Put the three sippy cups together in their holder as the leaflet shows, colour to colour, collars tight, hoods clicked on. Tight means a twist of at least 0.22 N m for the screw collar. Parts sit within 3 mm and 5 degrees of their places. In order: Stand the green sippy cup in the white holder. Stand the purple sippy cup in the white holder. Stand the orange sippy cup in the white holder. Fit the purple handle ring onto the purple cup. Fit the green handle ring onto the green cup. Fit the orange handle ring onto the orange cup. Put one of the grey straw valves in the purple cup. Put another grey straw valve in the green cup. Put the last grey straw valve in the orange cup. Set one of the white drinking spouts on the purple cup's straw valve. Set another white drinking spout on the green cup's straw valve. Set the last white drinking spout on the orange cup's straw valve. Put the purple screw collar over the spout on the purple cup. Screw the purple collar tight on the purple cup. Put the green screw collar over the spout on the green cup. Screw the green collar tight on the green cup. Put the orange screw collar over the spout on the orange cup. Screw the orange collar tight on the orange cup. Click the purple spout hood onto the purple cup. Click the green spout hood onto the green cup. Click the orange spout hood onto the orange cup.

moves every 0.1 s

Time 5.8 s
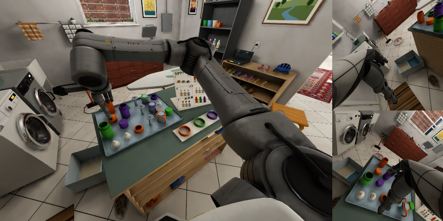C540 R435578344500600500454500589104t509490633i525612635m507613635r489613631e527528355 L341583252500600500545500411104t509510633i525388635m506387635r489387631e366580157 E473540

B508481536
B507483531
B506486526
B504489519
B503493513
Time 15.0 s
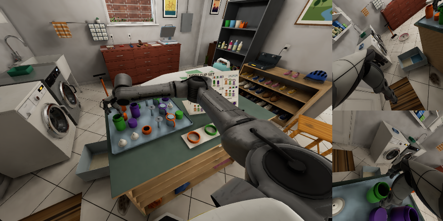C540 R424611374500600500406500535079t511504634i525599636m507598635r489543572e537562359 L341582252500600500545500411104t509510633i525388635m506387635r489387631e366580157 E473540

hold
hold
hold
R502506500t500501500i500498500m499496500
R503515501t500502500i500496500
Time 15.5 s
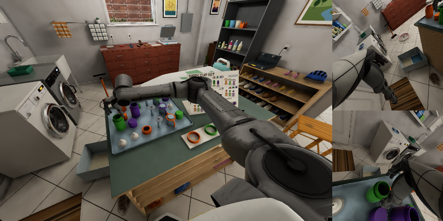C540 R424613374500600500406500535077t511504634i525598636m507597635r489543572e537563359 L341582252500600500545500411104t509510633i525388635m506387635r489387631e366580157 E473540

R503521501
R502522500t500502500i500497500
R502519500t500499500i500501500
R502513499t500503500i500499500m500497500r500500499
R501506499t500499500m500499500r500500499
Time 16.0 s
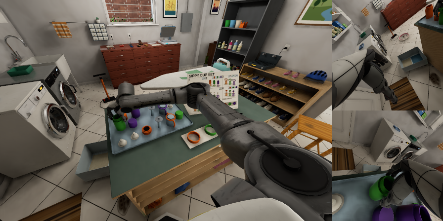C540 R425623375500600500406500535072t511506634i525595636m506593635r489544571e537569358 L341582252500600500545500411104t509510633i525388635m506387635r489387631e366580157 E473540

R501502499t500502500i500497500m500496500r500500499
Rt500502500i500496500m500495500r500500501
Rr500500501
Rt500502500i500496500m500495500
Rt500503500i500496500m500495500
